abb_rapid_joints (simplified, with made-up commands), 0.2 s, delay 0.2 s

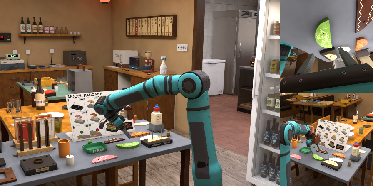R joints -31 5 108 -29 92 134, 576 187 81, -7 -61 -79, 99 -13 0, 76. Base. Camera -963 861 645, 88 -43 -19, -44 -90 1
MoveAbsJ [-31.3,4.8,107.7,-28.8,92.5,133.9], v10, fine, tool0;
g_MoveTo 75.7;
Set_base [0.0,0.0,0.0];

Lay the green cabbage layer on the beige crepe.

MoveAbsJ [-32.5,6.9,107.8,-27.0,91.6,137.3], v50, fine, tool0;
